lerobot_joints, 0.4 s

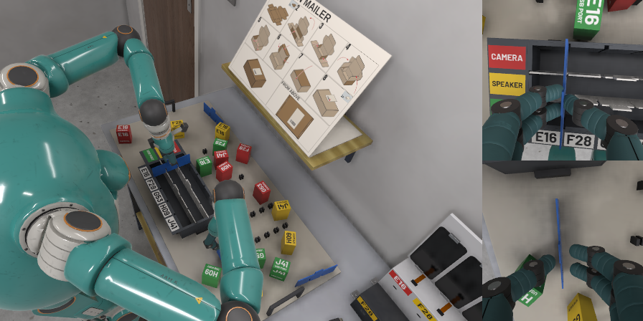R joints 68 76 -61 128 83 -84 69, 358 -244 93, 0 0 -100, 100 -2 0, 15, tips 0 -16 146, 12 15 147, -12 15 147. L joints 92 47 -79 130 -104 90 12, 348 85 114, 18 8 -98, 1 -100 -8, 0, tips 0 8 145, 12 -7 146, -12 -7 146. Torso joints 471. Base. Camera 92 -623 990, 40 52 -76, 85 -51 10
{"right_j1.pos": 67.7, "right_j2.pos": 75.8, "right_j3.pos": -61.4, "right_j4.pos": 128.0, "right_j5.pos": 83.3, "right_j6.pos": -84.2, "right_j7.pos": 68.9, "right_grip.pos": 12, "right_thumb_x.pos": 0.0, "right_thumb_y.pos": -16.4, "right_thumb_z.pos": 145.6, "right_index_x.pos": 11.5, "right_index_y.pos": 15.4, "right_index_z.pos": 146.8, "right_middle_x.pos": -11.5, "right_middle_y.pos": 15.4, "right_middle_z.pos": 146.8, "left_j1.pos": 91.6, "left_j2.pos": 47.2, "left_j3.pos": -78.5, "left_j4.pos": 129.7, "left_j5.pos": -104.4, "left_j6.pos": 90.4, "left_j7.pos": 12.4, "left_grip.pos": 0, "left_thumb_x.pos": 0.0, "left_thumb_y.pos": 7.7, "left_thumb_z.pos": 144.7, "left_index_x.pos": 11.5, "left_index_y.pos": -6.9, "left_index_z.pos": 146.2, "left_middle_x.pos": -11.5, "left_middle_y.pos": -6.7, "left_middle_z.pos": 146.4, "t1.pos": 471.4, "forward.pos": 0.0, "left.pos": 0.0, "turn_left.pos": 0.0}

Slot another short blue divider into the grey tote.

{"right_j1.pos": 67.7, "right_j2.pos": 75.8, "right_j3.pos": -61.4, "right_j4.pos": 128.0, "right_j5.pos": 83.3, "right_j6.pos": -84.2, "right_j7.pos": 68.9, "right_grip.pos": 12, "right_thumb_x.pos": 0.0, "right_thumb_y.pos": -16.0, "right_thumb_z.pos": 145.2, "right_index_x.pos": 11.5, "right_index_y.pos": 15.6, "right_index_z.pos": 146.9, "right_middle_x.pos": -11.5, "right_middle_y.pos": 15.6, "right_middle_z.pos": 146.9, "left_j1.pos": 90.5, "left_j2.pos": 47.0, "left_j3.pos": -78.8, "left_j4.pos": 127.8, "left_j5.pos": -103.9, "left_j6.pos": 89.4, "left_j7.pos": 10.4, "left_grip.pos": 0, "left_thumb_x.pos": 0.0, "left_thumb_y.pos": -3.1, "left_thumb_z.pos": 139.4, "left_index_x.pos": 11.5, "left_index_y.pos": 2.1, "left_index_z.pos": 142.2, "left_middle_x.pos": -11.5, "left_middle_y.pos": 2.2, "left_middle_z.pos": 142.4, "t1.pos": 471.4, "forward.pos": -0.1, "left.pos": -0.1, "turn_left.pos": 0.0}
